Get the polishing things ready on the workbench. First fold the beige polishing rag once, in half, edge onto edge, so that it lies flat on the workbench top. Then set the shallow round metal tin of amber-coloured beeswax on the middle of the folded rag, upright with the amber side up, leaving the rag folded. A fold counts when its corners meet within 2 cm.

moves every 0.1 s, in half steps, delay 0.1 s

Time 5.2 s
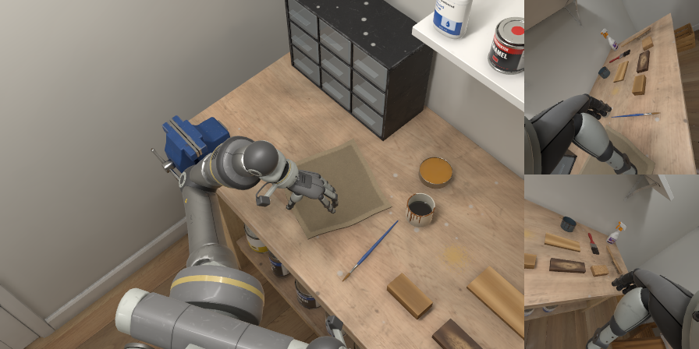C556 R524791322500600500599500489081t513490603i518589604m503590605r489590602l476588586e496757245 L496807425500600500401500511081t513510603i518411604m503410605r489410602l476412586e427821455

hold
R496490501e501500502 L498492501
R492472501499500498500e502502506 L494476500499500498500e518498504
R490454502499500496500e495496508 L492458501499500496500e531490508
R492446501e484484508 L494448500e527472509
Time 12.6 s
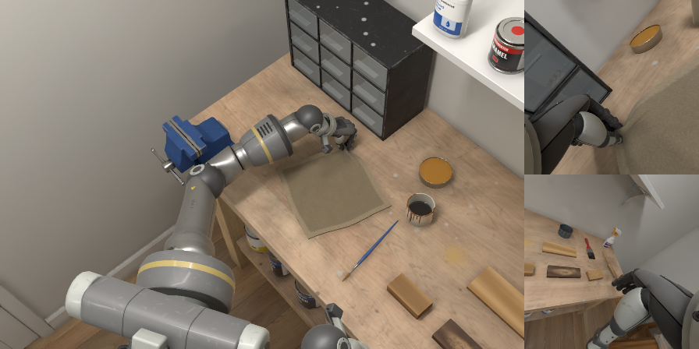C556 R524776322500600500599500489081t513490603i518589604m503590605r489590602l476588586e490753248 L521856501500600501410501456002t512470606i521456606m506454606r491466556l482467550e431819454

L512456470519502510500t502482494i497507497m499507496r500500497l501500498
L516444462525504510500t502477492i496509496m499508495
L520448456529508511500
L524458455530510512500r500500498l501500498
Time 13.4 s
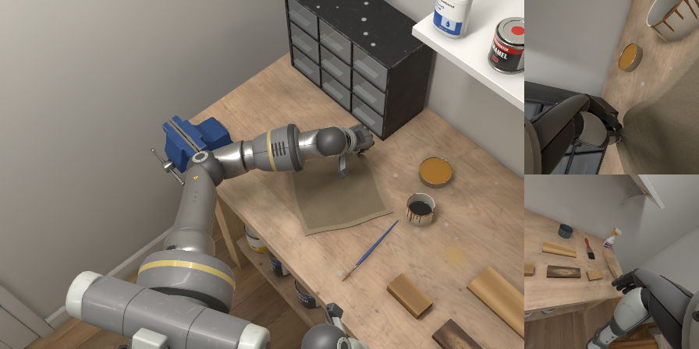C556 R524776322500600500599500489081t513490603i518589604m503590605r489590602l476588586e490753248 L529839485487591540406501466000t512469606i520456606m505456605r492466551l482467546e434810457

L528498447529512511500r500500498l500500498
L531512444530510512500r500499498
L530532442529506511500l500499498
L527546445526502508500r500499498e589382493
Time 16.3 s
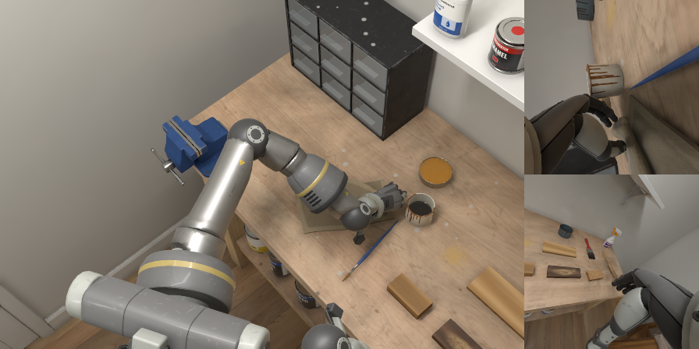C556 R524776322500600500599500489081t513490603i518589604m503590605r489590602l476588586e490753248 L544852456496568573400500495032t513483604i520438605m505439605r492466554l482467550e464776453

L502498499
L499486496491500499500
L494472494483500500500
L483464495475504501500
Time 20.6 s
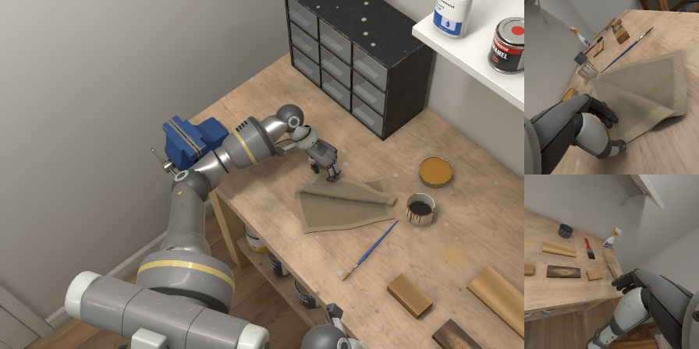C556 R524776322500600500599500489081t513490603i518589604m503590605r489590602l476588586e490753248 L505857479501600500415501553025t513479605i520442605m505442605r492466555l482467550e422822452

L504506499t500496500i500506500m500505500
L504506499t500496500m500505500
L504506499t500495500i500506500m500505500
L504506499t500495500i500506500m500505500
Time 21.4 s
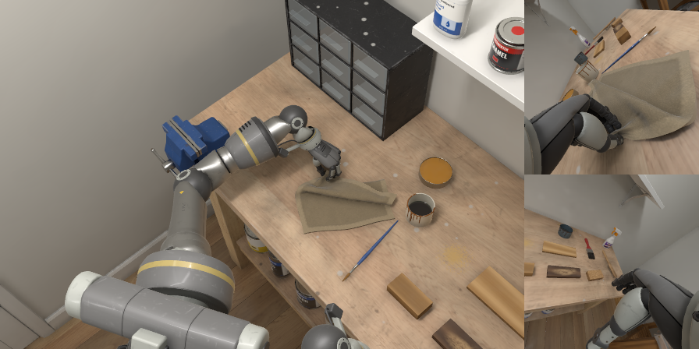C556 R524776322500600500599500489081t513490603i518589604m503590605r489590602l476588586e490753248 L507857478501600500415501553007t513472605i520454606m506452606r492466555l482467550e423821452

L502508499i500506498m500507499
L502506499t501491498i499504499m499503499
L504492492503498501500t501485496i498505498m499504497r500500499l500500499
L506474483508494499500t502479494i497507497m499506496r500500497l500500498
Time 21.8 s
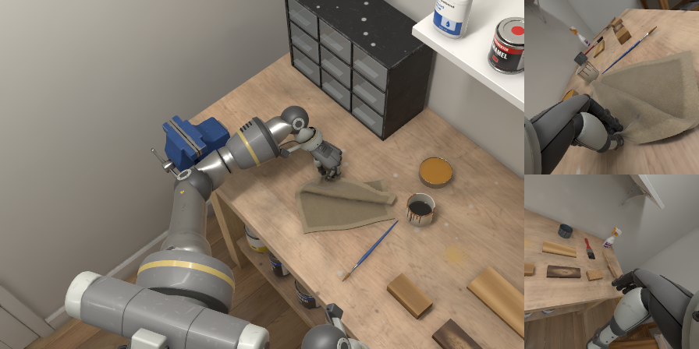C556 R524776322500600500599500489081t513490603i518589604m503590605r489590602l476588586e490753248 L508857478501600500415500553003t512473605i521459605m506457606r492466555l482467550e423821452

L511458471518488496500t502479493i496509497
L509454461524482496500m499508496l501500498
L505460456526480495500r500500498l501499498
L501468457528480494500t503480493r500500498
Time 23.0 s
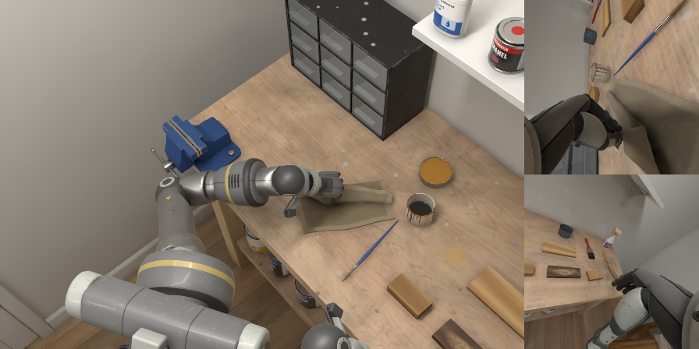C556 R524776322500600500599500489081t513490603i518589604m503590605r489590602l476588586e490753248 L507842456499585553401492511000t510471605i519459605m504456606r492465548l482466544e411824448

L486516467528480496500r499499499
L484520468528480494500r499499499
L482526473525480493500
L482532479521484494500
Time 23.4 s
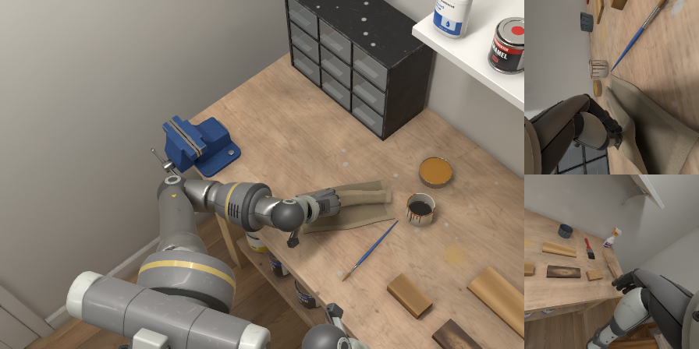C556 R524776322500600500599500489081t513490603i518589604m503590605r489590602l476588586e490753248 L504845449493572569400496495000t509471605i519460605m504456606r491464547l482465543e413823449

L482534485516488498500
L485530493510492498500
L492518496
hold
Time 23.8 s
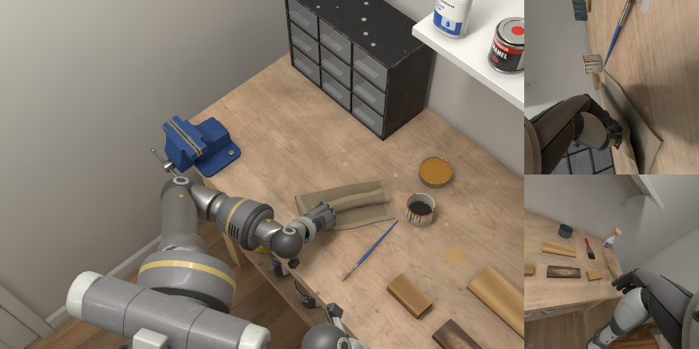C556 R524776322500600500599500489081t513490603i518589604m503590605r489590602l476588586e490753248 L500851445488563577401500485000t509471605i519460605m504456606r491464547l482465543e414825449

L500502500
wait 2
L498500501t504487496i500501500m501502498r500500501l500500501
L494500500t504501499i502489502m501491500r500501503l500501502
L493500498t503511499i501485500m501484499r500502507l501502506
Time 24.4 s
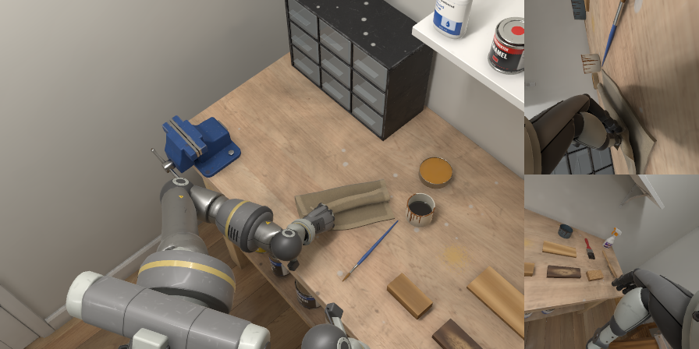C556 R524776322500600500599500489081t513490603i518589604m503590605r489590602l476588586e490753248 L499852445488563577401500485000t509471605i519460605m505456606r491464547l482465543e414825448

L493500498t503514499i501481500m500484499r500501504l500501504e496494501
L494500500i500483499m500489500
L494500500t500505500i500491499m500496500r500500502l500500501
L494500500l500500501
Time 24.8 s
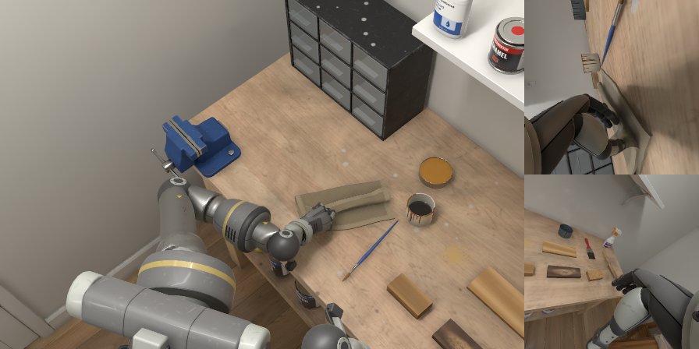C556 R524776322500600500599500489081t513490603i518589604m503590605r489590602l476588586e490753248 L498852445488563577401500485029t513481604i520441606m506439605r491466552l482467548e412825448

L496500499
L496500499r500500502l500500501
L496498499
L504488499491500499500l501500501
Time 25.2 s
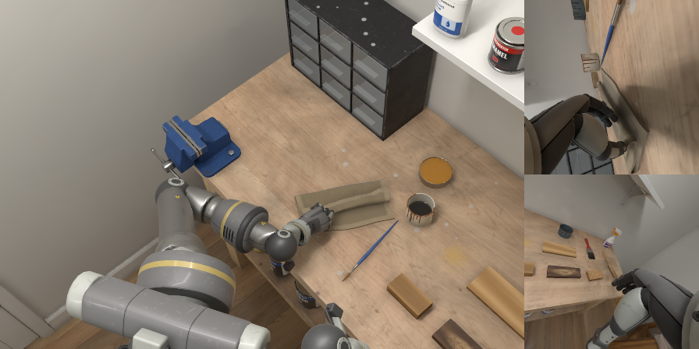C556 R524776322500600500599500489081t513490603i518589604m503590605r489590602l476588586e490753248 L496852445488563577401500485031t512483604i520439605m506439605r491466555l481467549e410825448

L515476501482500498500
L523466504475500496500
L524460508471502496500
L523456511466502495500
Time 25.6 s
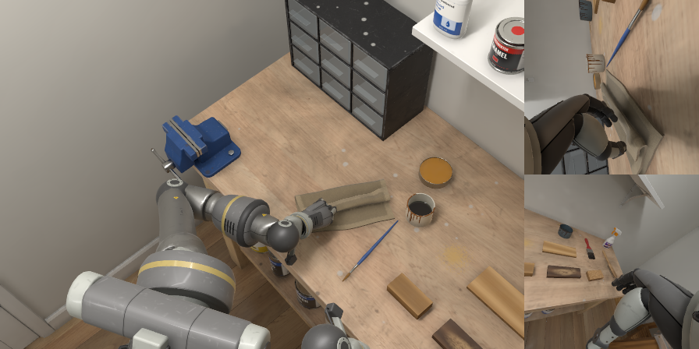C556 R524776322500600500599500489081t513490603i518589604m503590605r489590602l476588586e490753248 L499848445489572569401500485031t512483604i520439605m506439605r491466555l482467550e412826448

L519454512464502496500
L516454515464504496500
L511454519464506496500e510500503
L508454521464506496500
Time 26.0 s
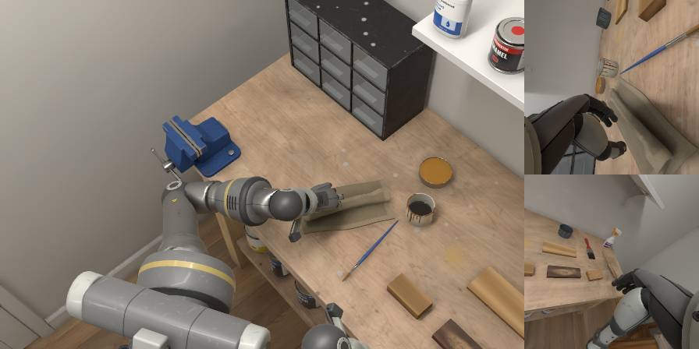C556 R524776322500600500599500489081t513490603i518589604m503590605r489590602l476588586e490753248 L504839447493587548401499487031t512483604i520439605m506439605r491466556l482467550e415828448

L506454523466506495500
L506456523467506497500
L506458521467506497500
L505462519471506496500
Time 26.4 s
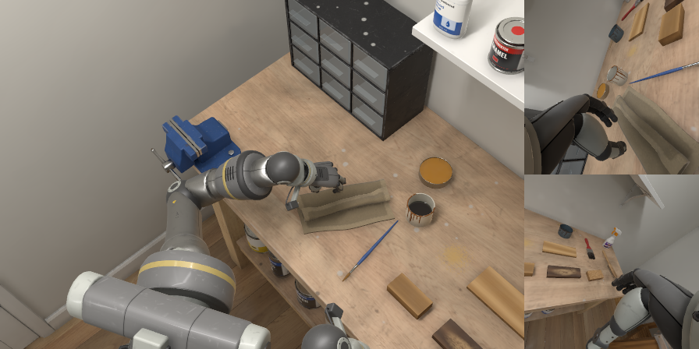C556 R524776322500600500599500489081t513490603i518589604m503590605r489590602l476588586e490753248 L505829451497597524400499492031t512483604i520439605m506439605r491466556l482467550e418827449

L504466518473506497500
L505472513478504499500
L504480511485502499500
L502490506491502499500
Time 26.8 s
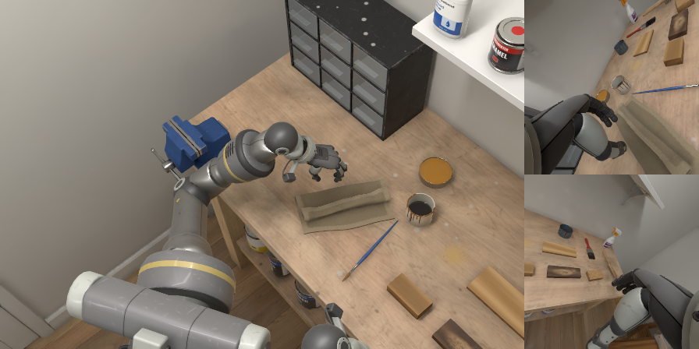C556 R524776322500600500599500489081t513490603i518589604m503590605r489590602l476588586e490753248 L507821454500600504400500496031t512483604i520439605m506439605r491466556l482467550e423826450

hold
hold
L500500500
Lt500498500i500501500m500501500
L501506502499508498500t500495500i500505500m500504500
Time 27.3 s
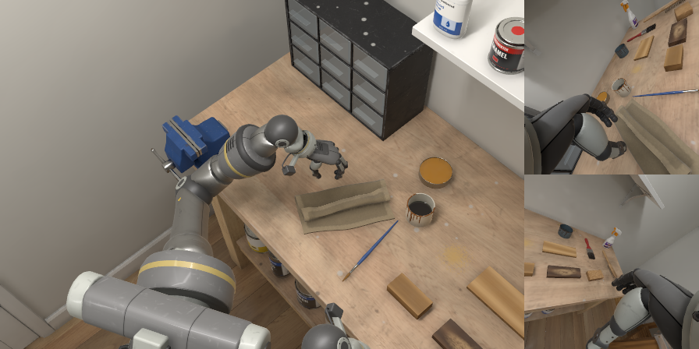C556 R524776322500600500599500489081t513490603i518589604m503590605r489590602l476588586e491753248 L507820455500600500400500497031t512483604i520439605m506439605r491466556l482467550e423825450

L501512504499520498500t500491500i500508500m500508500
L505516507499530498500t500489500i500510500m500510500
L505518509499534498500t500498500i500502500m500501500
L505520507497536499500t501494498i500503499m500502499r500500499
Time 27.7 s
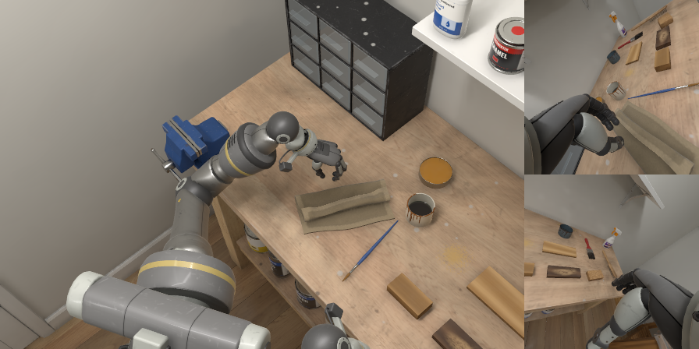C556 R524776322500600500599500489081t513490603i518589604m503590605r489590602l476588586e490753248 L508823456501600499401501514014t512473605i520447605m506447605r491466556l482467550e423826450

L505520507497538497500t500499500i500502500m500502500r500501500
L505520509499538496500t500497500i500504500
L505520509499538498500m500503501
L505518509499538498500i500501500m499500500
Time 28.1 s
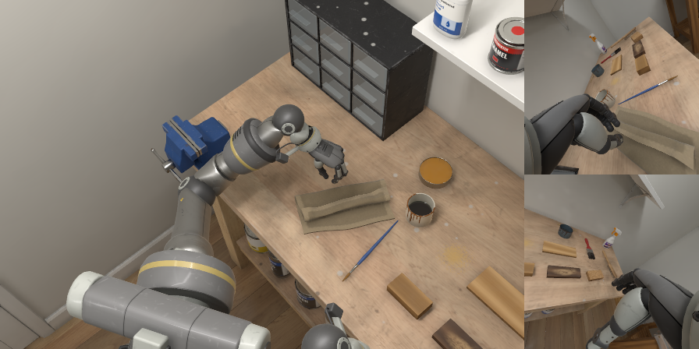C556 R524776322500600500599500489081t513490603i518589604m503590605r489590602l476588586e491753248 L509827458503600497409504541009t513471604i520450605m506449605r491467556l482467550e425826450

L506520506497538497500t501493498i499503499m499503499r500499499
L507520508497538497500t500499500i500501500m500502500r500499500
L505520509499538498500t500497499i500502500m500502500
L505520507499538498500t500493498i500503499m500504499r500500498l500500498
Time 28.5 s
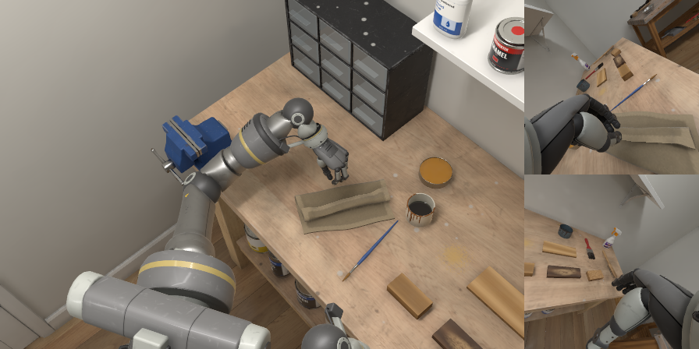C556 R524776322500600500599500489081t513490603i518589604m503590605r489590602l476588586e491753248 L510831459503600495425506565004t513468604i520452605m505451605r492466555l482467550e429824452

L505522507499538496500t500502500i500499500m500499500r500501500l500501500
L505522509499538496500t500498499i500501499m500502499r500500499
L505522509499538498500t500505502i500498501m500499501r500500501l500500501
L505524509497538499500l500500501
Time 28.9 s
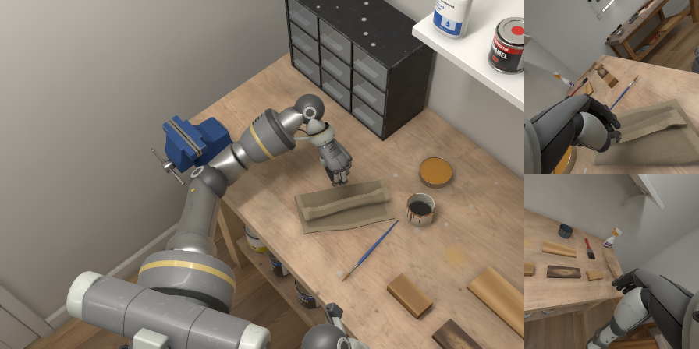C556 R524776322500600500599500489081t513490603i518589604m503590605r489590602l476588586e490753248 L511836461504600493447508584001t513466603i520453604m505452604r492466555l482468549e433820453

L505528509497538499500r500500501
L507532508499536498500
L506538506499532498500e524474506
L503550503499520498500e513490502
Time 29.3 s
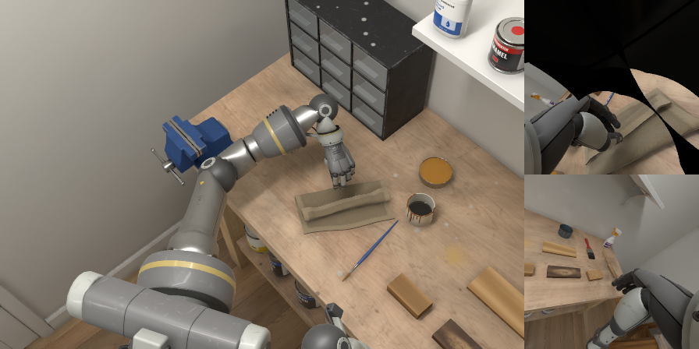C556 R524776322500600500599500489081t513490603i518589604m503590605r489590602l476588586e490753248 L512843462502599490472510595005t513469604i520452605m505452605r492466555l482467550e440815455

L501560502499510498500
L500556500
L500542500
L500524500
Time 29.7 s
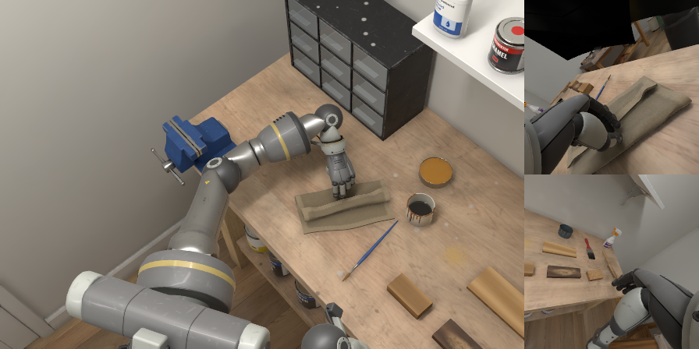C556 R524776322500600500599500489081t513490603i518589604m503590605r489590602l476588586e490753248 L513854463502599489479511597005t513469604i520452605m505452605r492466555l482467550e442815455

hold
hold
hold
L501502497t499503500i500498500m500498500
L501500496t499507500i500495500m500494500
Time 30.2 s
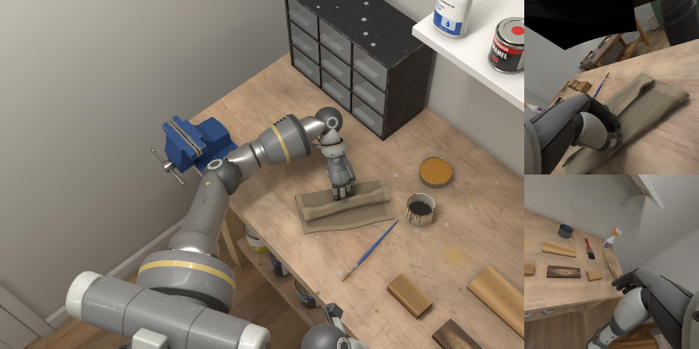C556 R524776322500600500599500489081t513490603i518589604m503590605r489590602l476588586e490753248 L513856463502599490479511597005t513469604i520452605m505452605r492466555l482467550e442816454

L502500493t499512500i500491500m501489500
L502500493t500516499i500488500m501485499
L502500493t500519499i500488500m500488500
L502500495497500499500t500521498i500489500m500490500
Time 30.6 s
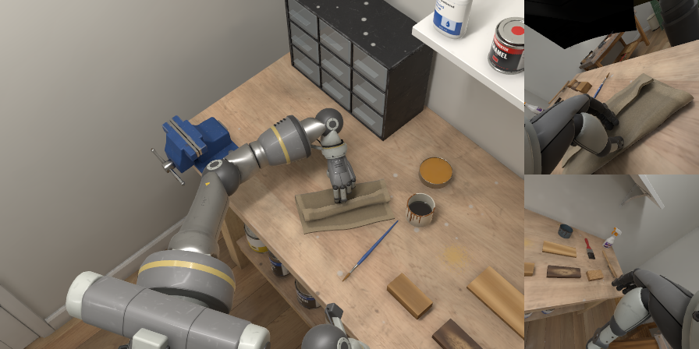C556 R524776322500600500599500489081t513490603i518589604m503590605r489590602l476588586e490753248 L513856461502599490479511597021t512477604i520444605m506442605r492466555l482467550e442816454

L502500495t500521498i500489500m500491501
L501500496t500521498i500489501m500490501
L500500494t501519498i500489500m500489500
L502502493t501516498i500489500m500489500
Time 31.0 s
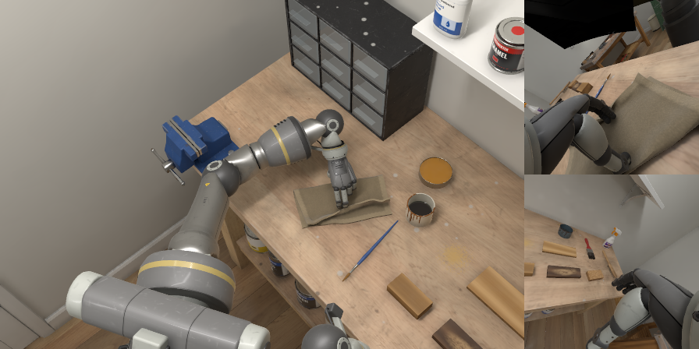C556 R524776322500600500599500489081t513490603i518589604m503590605r489590602l476588586e490753248 L513855460503599489479512597063t512503602i520428606m506428606r492466555l482467550e441817454

L502502493498500501500t501515497i500489499m500489499
L502500495t501511497i500491500m500489500
L501500496t501508497i500493499m500491500
L500500494t500502499i500495499
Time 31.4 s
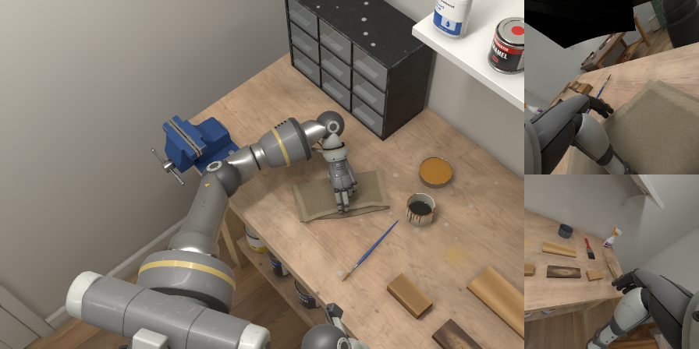C556 R524776322500600500599500489081t513490603i518589604m503590605r489590602l476588586e490753248 L514855459503599488479512597081t513519600i520416605m506416605r492466555l482467550e441817454

L502500493497500499500t500498501
L502498495t500494503
L502498495t500492503
L502498493t500491504
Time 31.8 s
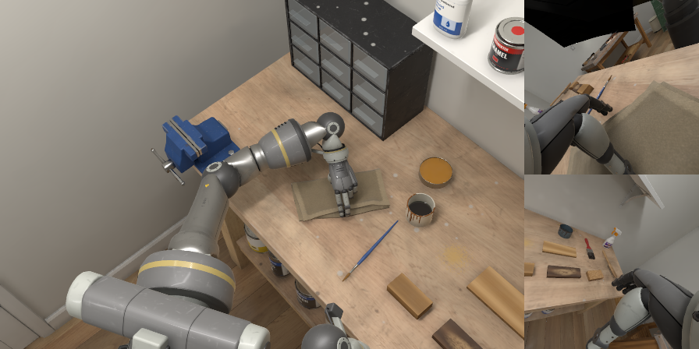C556 R524776322500600500599500489081t513490603i518589604m503590605r489590602l476588586e490753248 L514855457503599487479513597081t514519600i520412605m506411605r492466555l482467550e441818454

L502500493t500492503
L502500493t499493503
L502500493498500501500t499495502
L500500494t499496501
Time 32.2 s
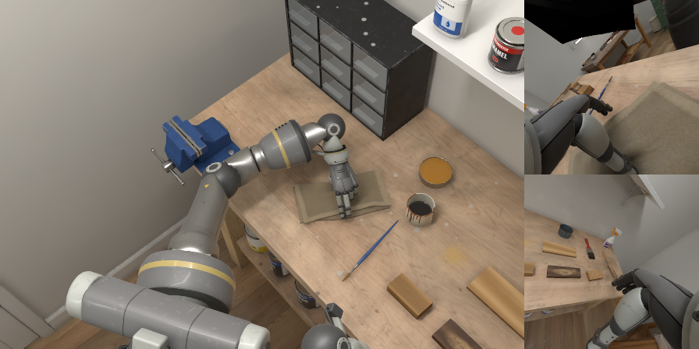C556 R524776322500600500599500489081t513490603i518589604m503590605r489590602l476588586e490753248 L514855456503599487479513597081t513511603i520412605m506411605r492466555l482467550e441818454

L501500496497500499500t500496501
L502500495
L502500493
L502500493
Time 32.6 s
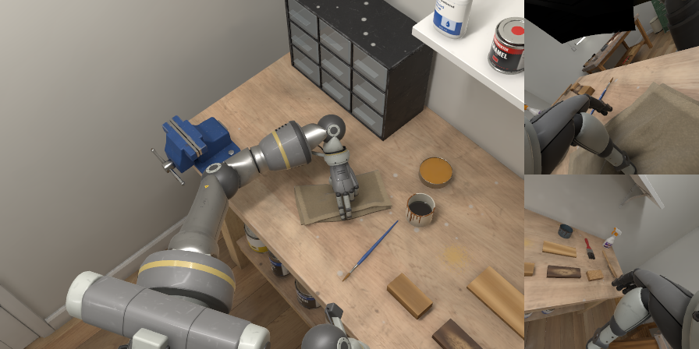C556 R524776322500600500599500489081t513490603i518589604m503590605r489590602l476588586e490753248 L514855455503599486479515597081t513509603i520412605m506411605r492466555l482467550e441819453

L502500493t500499500
L502498493498500501500t500501500
L500498494t500502499
L501496496497500499500t500503499
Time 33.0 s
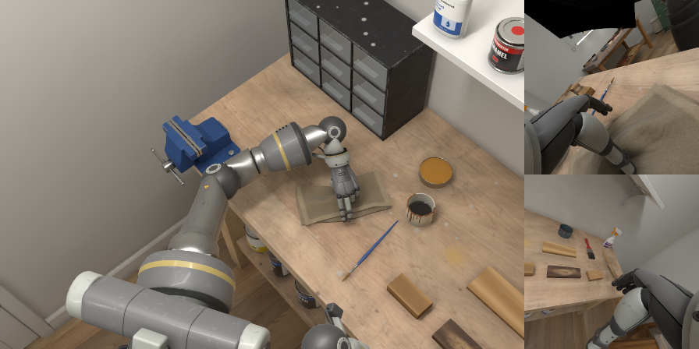C556 R524776322500600500599500489081t513490603i518589604m503590605r489590602l476588586e490753248 L515854453503599485479515597081t513509603i520412605m506411605r492466555l482467550e441819453

L501474497t500504498
L502450499
L500438500t500500501
L499438498
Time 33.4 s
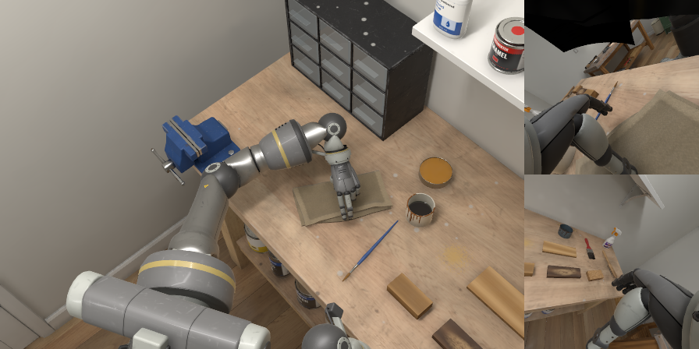C556 R524776322500600500599500489081t513490603i518589604m503590605r489590602l476588586e490753248 L515849453504599484479516596081t513512602i520412605m506411605r492466555l482467550e441818454

L500450500t500498501e501476508
L500462500
L500478500
hold
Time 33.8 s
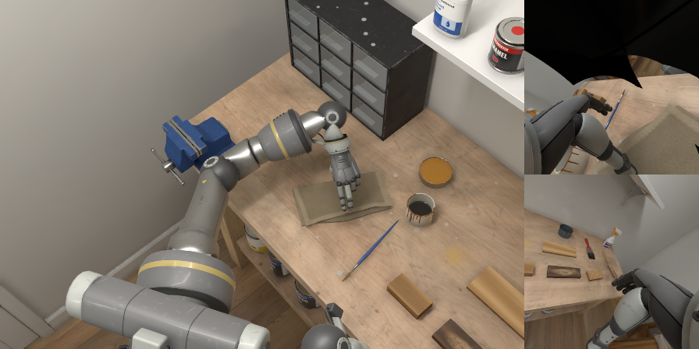C556 R524776322500600500599500489081t513490603i518589604m503590605r489590602l476588586e490753248 L515838452504599484479516596081t513511603i520412605m506411605r492466555l482467550e441813455

hold
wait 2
Lt500502499i500495498m500498499r500500501
Lt500509496i499488494m499493496r499499512l501500504
Lt498515491i499480488m498487492r497479536l499494525
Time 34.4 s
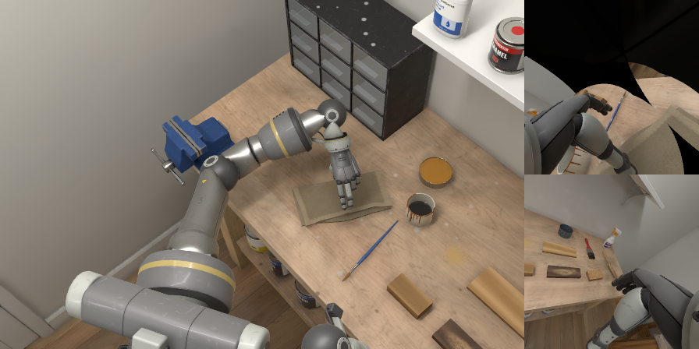C556 R524776322500600500599500489081t513490603i518589604m503590605r489590602l476588586e490753248 L515837452504599484479516596081t512513602i519409603m506408604r491467558l482468551e441813455

Lt500517488i498482488m498485490r497444538l495465538
Lt500513489i499486489m499485489r499427520l491434521
Li499492492r500440497l492433496
Li500494494l497461485
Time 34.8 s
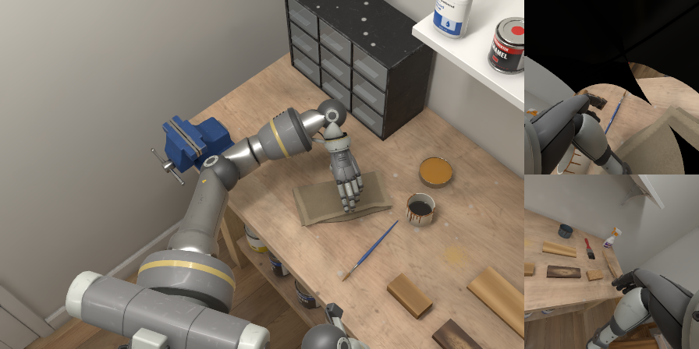C556 R524776322500600500599500489081t513490603i518589604m503590605r489590602l476588586e490753248 L515837452504599484479516596081t512529591i518393594m504392593r489407596l475422589e441813455

Ll501488490
L503500501500498500500t500499501i500510506m500502502r500501502l503502502
L511500507501490502500t500496504i500510507m500505504r500504504
L523498511501480502500t500496504i500509506
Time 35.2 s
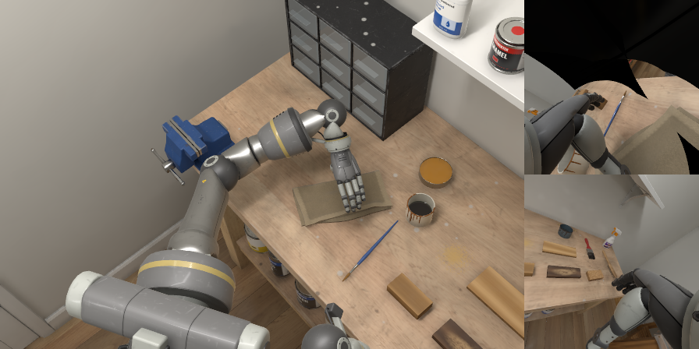C556 R524776322500600500599500489081t513490603i518589604m503590605r489590602l476588586e490753248 L515837453504599484478516596081t512530590i517394593m504390592r489391589l475400575e441813455

L533496516501472502500t500496504m500505504r500505504
L541496519503468503500m500505504r500505504
L545498520503464503500t500498502m500505504
L545500518501464504500t500497502
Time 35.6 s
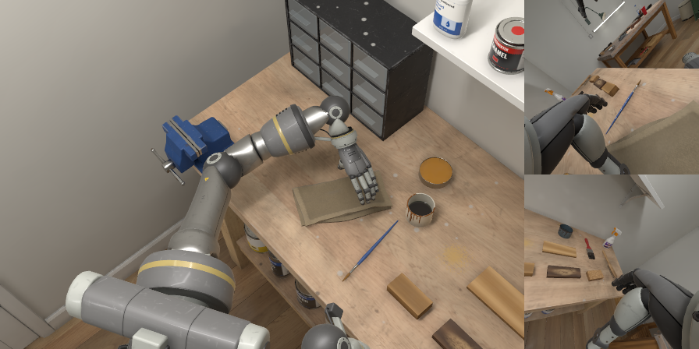C556 R524776322500600500599500489081t513490603i518589604m503590605r489590602l476588586e490753248 L525836457505599487454514588081t512526594i517399597m504398598r490398595l476401577e444810456

L545500520501464504500t500498501i500501501m500501500
L545500520503462501500t500496502i500504502m500502500
L547500517503462501500t500498501i500501500m499500500e508480504
L547500517501464504500t500497502i500502501m500501501
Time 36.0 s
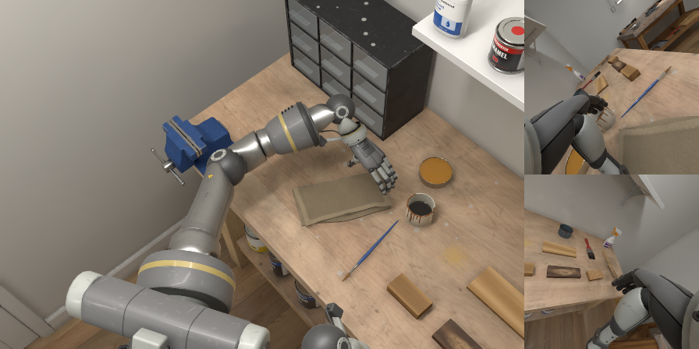C556 R524776322500600500599500489081t513490603i518589604m503590605r489590602l476588586e490753248 L533836460506599489433512574081t512522596i517401598m504400598r490398595l476401577e446808456

L547502519501464504500t501500500i500498499m500499500
L547504517503462501500
L547504517503462501500t500501500
L549504516501464502500
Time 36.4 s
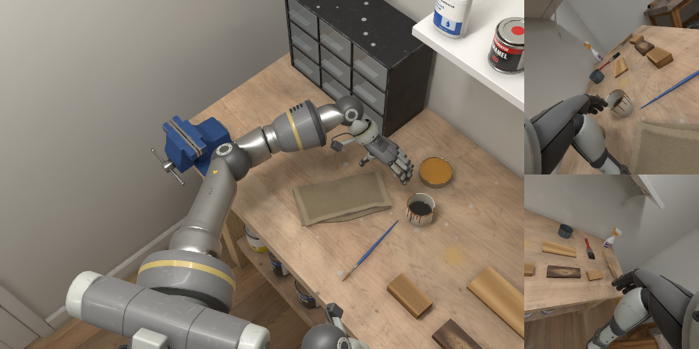C556 R524776322500600500599500489081t513490603i518589604m503590605r489590602l476588586e490753248 L545837465506600493413509549081t513522597i517400597m504399598r490398595l476401577e451803457

L549504516501464504500
L548508515501464504500
L548508515503462503500
L548508515503462503500
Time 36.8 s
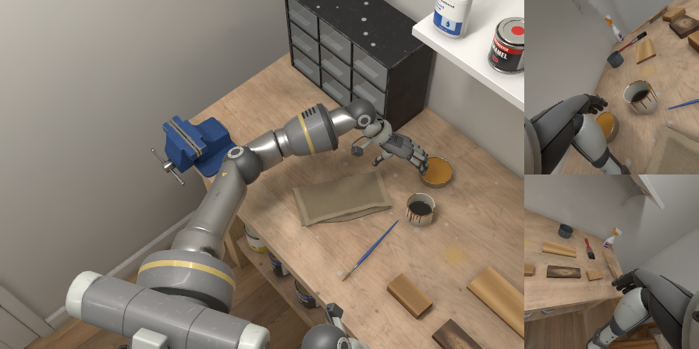C556 R524776322500600500599500489081t513490603i518589604m503590605r489590602l476588586e490753248 L554838468505600494404506527081t512522597i517400597m504399598r489398595l476401577e456804455

L548508515503464501500
L548510515503464501500
L548510515501464504500
L548510515501462504500
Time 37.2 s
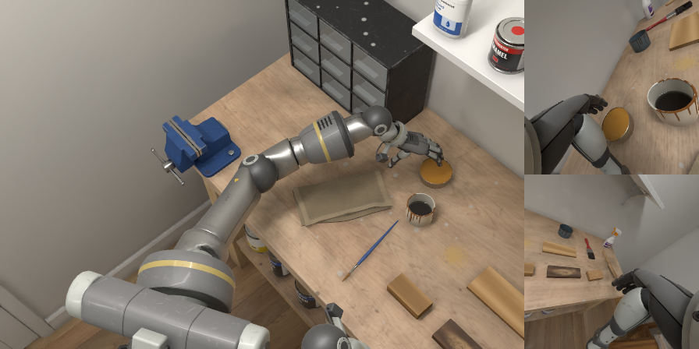C556 R524776322500600500599500489081t513490603i518589604m503590605r489590602l476588586e490753248 L564840471504600497400504499081t512522597i517400597m504399598r489398595l476401577e465808450

L547512513503462503500
L547512513503464503500
L542512510503468503500
L537510508501472502500
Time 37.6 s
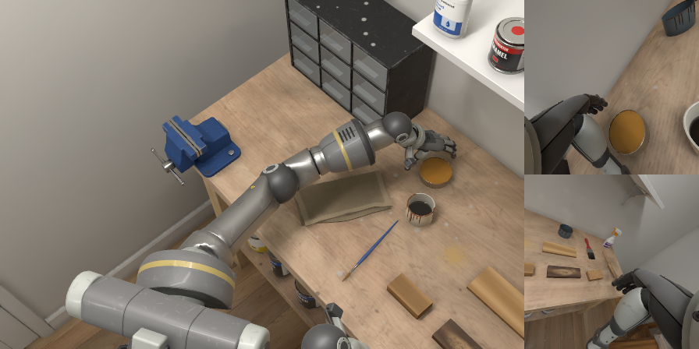C556 R524776322500600500599500489081t513490603i518589604m503590605r489590602l476588586e490753248 L575842474501600499404501472081t512522597i517400597m504399598r489398595l476401577e477809443

L531508508501478502500
L524506506503484501500
L513504502503490501500
hold
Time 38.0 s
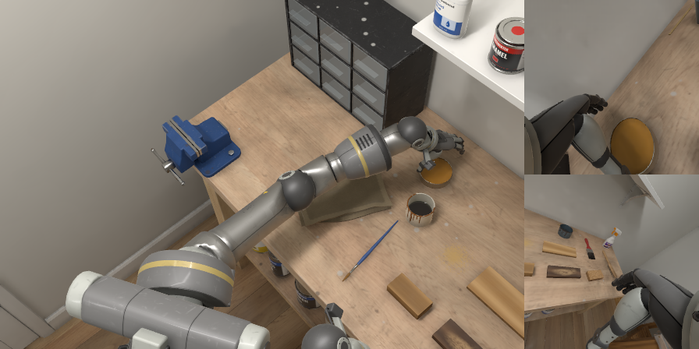C556 R524776322500600500599500489081t513490603i518589604m503590605r489590602l476588586e490753248 L581844475500600500410500457081t512522597i517400597m504399598r489398595l476401577e487807436

L500500500
hold
L498504501
L494520500
L489536498
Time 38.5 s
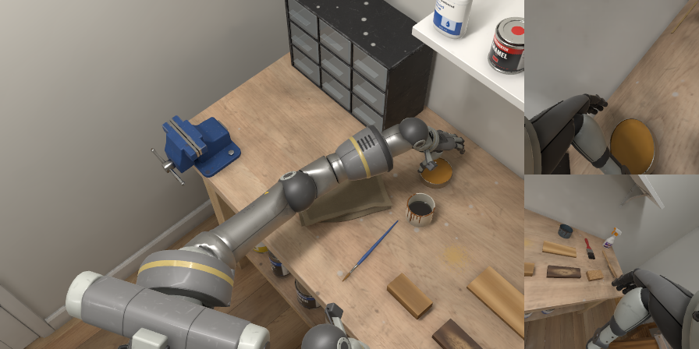C556 R524776322500600500599500489081t513490603i518589604m503590605r489590602l476588586e490753248 L581845475500600500410500457081t512522597i517400597m504399598r489398595l476401577e487807436

L490544497
L496544499
L500536500
L500526500
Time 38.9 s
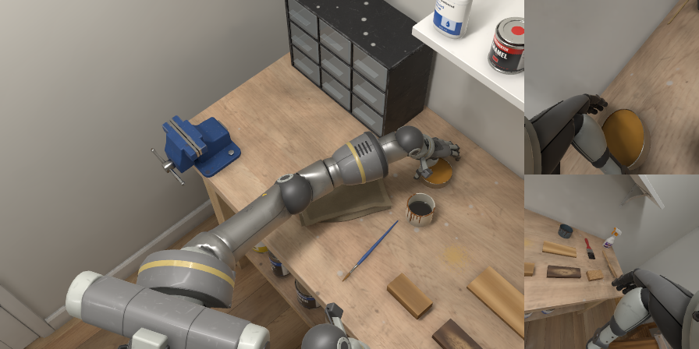C556 R524776322500600500599500489081t513490603i518589604m503590605r489590602l476588586e490753248 L579853475500600500410500457081t512522597i517400597m504399598r489398595l476401577e485811436

L498516501
hold
hold
hold
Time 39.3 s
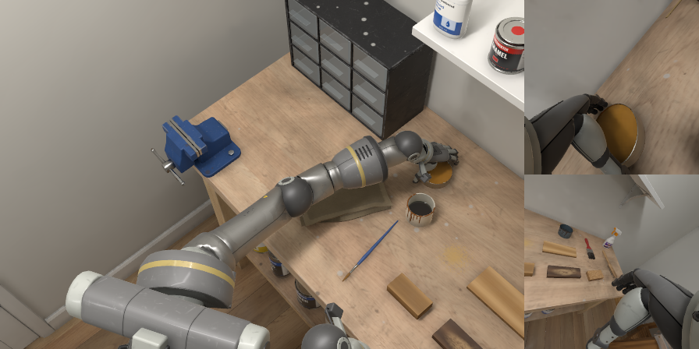C556 R524776322500600500599500489081t513490603i518589604m503590605r489590602l476588586e490753248 L579857475500600500410500457081t512522597i517400597m504399598r489398595l476401577e485812436

Lt500496502i500503502m500503502r500504502l500503503
Lt500494503i500504503m500505503r500505503l500505504
Li500504503m500505503r500505503
Lt500497501i500505503m500505503r500504503l500504503
Li500506504m500504503r500504503l500505504
Li500506503m500504502r500504503
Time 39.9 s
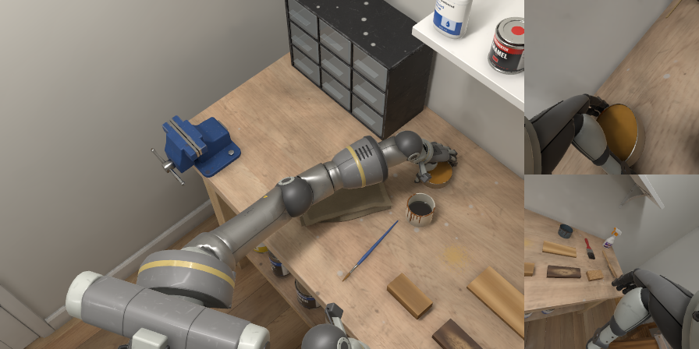C556 R524776322500600500599500489081t513490603i518589604m503590605r489590602l476588586e490753248 L579857475500600500410500457081t512516600i517404601m504404602r490404598l476407582e485812436

Lt500499501i500506503m500505503r500505503l500504503
Lt500498502i500506503m500505502r500506502l500505503
Lt500497502m500505501r500507501
Lt500495502i500499499m500505500l500503502
